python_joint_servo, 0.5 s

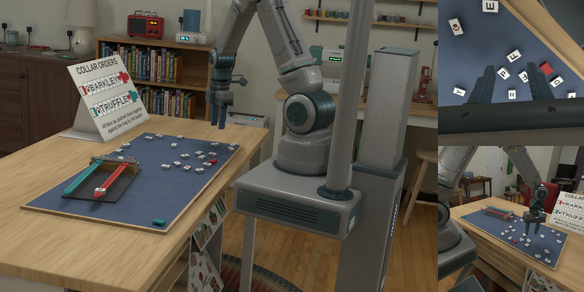R joints 15 28 -19 116 12 40 82, 428 -227 125, -1 0 -100, -83 55 0, 42. Torso joints 517. Camera -403 1466 601, 42 -86 -28, -89 -45 6
arm.servo_j([0.264, 0.481, -0.324, 2.016, 0.213, 0.695, 1.433])
arm.gripper.move(0.042)
torso.move(0.517)

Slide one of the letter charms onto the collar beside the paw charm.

arm.servo_j([0.404, 0.726, -0.458, 1.792, 0.419, 0.739, 1.884])
